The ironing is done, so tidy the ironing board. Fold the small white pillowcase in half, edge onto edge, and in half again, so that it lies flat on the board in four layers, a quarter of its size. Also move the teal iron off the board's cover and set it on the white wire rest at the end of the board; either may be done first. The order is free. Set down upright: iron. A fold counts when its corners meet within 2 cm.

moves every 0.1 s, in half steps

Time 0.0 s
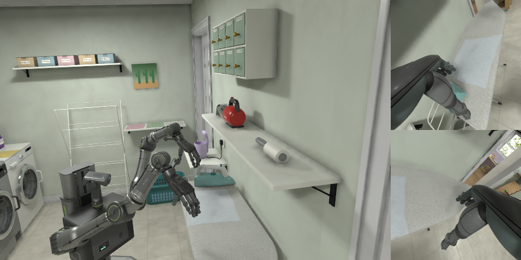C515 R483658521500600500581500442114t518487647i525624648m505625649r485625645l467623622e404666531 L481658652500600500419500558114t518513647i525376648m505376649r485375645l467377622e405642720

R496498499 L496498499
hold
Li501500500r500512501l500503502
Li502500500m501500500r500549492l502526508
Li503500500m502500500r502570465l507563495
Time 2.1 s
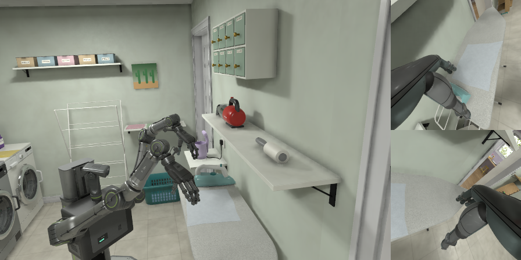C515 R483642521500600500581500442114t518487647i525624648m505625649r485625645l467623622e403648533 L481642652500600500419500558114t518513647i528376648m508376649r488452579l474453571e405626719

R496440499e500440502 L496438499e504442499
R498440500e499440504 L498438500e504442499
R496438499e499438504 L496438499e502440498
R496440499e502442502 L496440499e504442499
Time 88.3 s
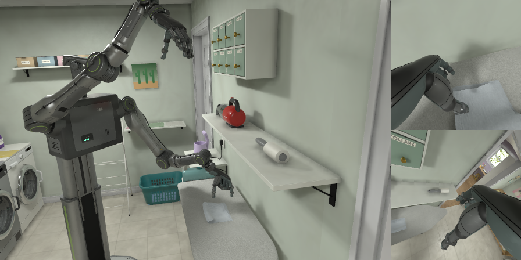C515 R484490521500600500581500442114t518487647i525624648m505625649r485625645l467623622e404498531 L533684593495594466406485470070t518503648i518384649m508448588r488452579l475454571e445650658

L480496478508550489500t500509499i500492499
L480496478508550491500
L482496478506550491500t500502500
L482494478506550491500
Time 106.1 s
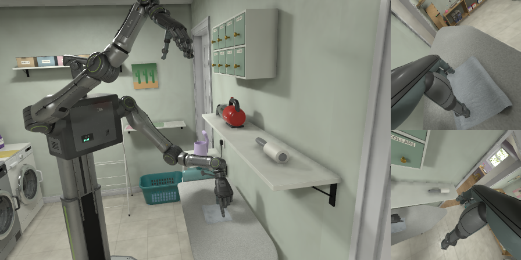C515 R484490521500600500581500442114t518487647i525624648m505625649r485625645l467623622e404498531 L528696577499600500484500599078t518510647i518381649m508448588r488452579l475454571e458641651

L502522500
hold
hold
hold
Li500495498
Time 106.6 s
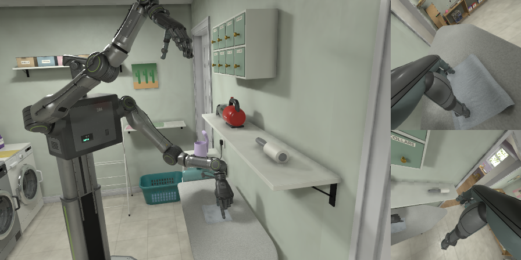C515 R483489521500600500581500442114t518487647i525624648m505625649r485625645l467623622e404498531 L528698577500600500484500599077t518510647i518382650m508448588r488452579l475454571e458640650

Li499494498
hold
L496502499i499493498
hold
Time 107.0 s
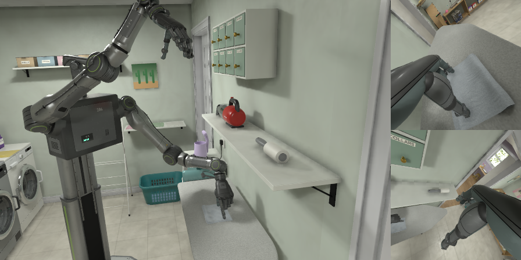C515 R484490521500600500581500442114t518487647i525624648m505625649r485625645l467623622e404498531 L528699577500600500484500599080t518510647i517377648m508448588r488452579l475454571e458640650

L502502500500502500500
L508500502500504500500
L512500500500506500500i501499500
L514502501500506498500t499500500i501500500
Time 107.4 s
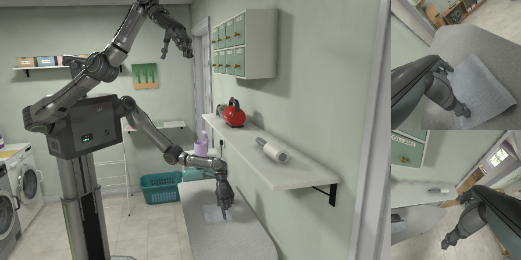C515 R483489521500600500581500442114t518487647i525624648m505625649r485625645l467623622e404498531 L530699577499600500486500599082t519511647i518375647m508448588r488452579l475454571e459639649

L512500502500506498500i501502501
Li500502501
L502502502500502500500t498499500
Li499502501
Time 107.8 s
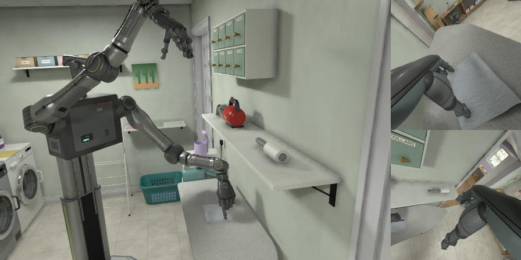C515 R483490521500600500581500442114t518487647i525624648m505625649r485625645l467623622e404498531 L531699577500600500488500599082t519511647i519376648m508448588r488452579l475454571e461638648

Lt497498500
Li499503501
hold
Lt498497500
L497498504t499495501i499503501
L497480504t499495501
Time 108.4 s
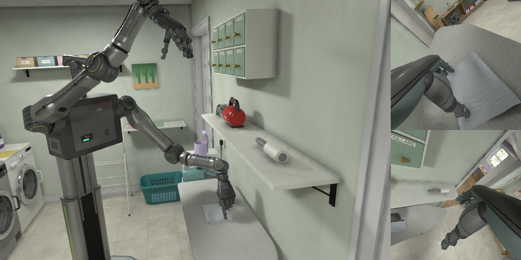C515 R483490521500600500581500442114t518487647i525624648m505625649r485625645l467623622e404498531 L531699577500600500488500599079t517510647i518378648m508448588r488452579l475454571e461638648

L495462505
L479444514498494498500t500499501
L460434525496488497500t501503500i500499500
L437434541493482496500
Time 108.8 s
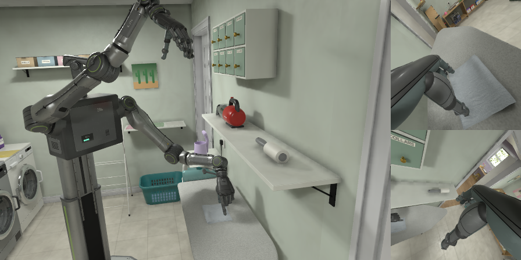C515 R484490521500600500581500442114t518487647i525624648m505625649r485625645l467623622e404498531 L530694578500600500487500599075t517507648i517380649m508448588r488452579l475454571e459640653

L418440551490478498500t501503500
L407448559488476498500
L397450565488472498500
L390450570488470498500
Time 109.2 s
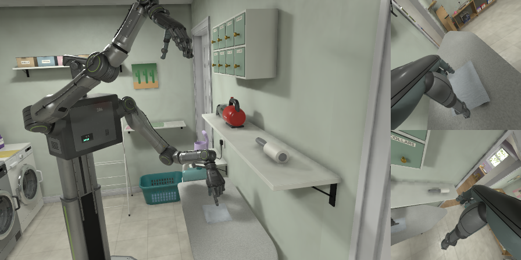C515 R483489522500600500581500442114t518487647i525624648m505625649r485625645l467623622e404498531 L517684587503600494474507596079t518511648i517381649m508448588r488452579l475454571e448648668

L386450573487470495500
L384450573487470495500
L384448573487470495500
L386450571486470497500
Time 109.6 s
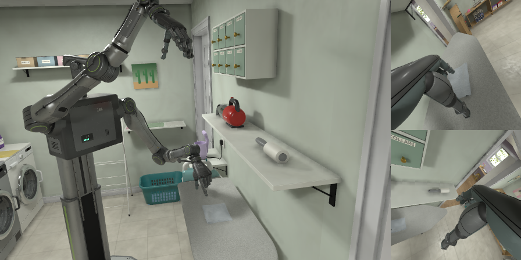C515 R484490521500600500581500442114t518487647i525624648m505625649r485625645l467623622e404498531 L500676598508599488458514590079t518510648i517381649m508448588r488452579l475454571e432654686

L398454563488472498500
L414462552490476498500
L438472537492484498500
L458482524496490499500
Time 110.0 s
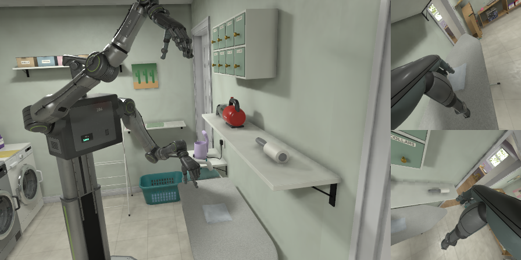C515 R483489522500600500581500442114t518487647i525624648m505625649r485625645l467623622e404498531 L486670606511598483447520582079t518510648i517381649m508448588r488452579l475454571e419655698

hold
hold
hold
hold
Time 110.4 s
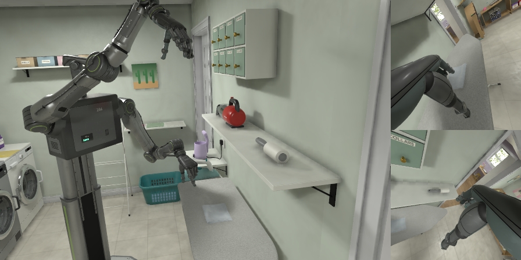C515 R484490521500600500581500442114t518487647i525624648m505625649r485625645l467623622e404498531 L484669608512598483445521581079t518510648i517381649m508448588r488452579l475454571e417655700

hold
hold
hold
L496498499
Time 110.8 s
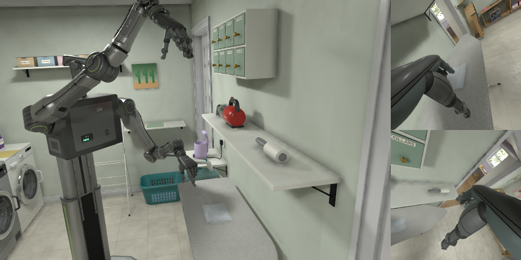C515 R484490522500600500581500442114t518487647i525624648m505625649r485625645l467623622e404498531 L484669608512598483445521581079t518510648i517381649m508448588r488452579l475454571e417655700

hold
hold
hold
hold
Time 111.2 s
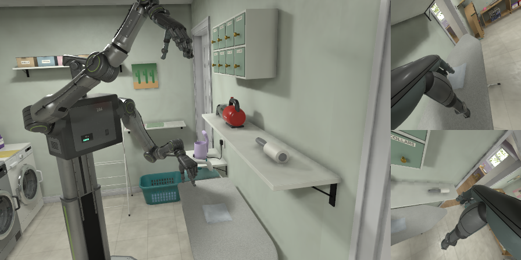C515 R484490521500600500581500442114t518487647i525624648m505625649r485625645l467623622e404498531 L484669608511598483445520581079t518510648i517381649m508448588r488452579l475454571e417655700

done
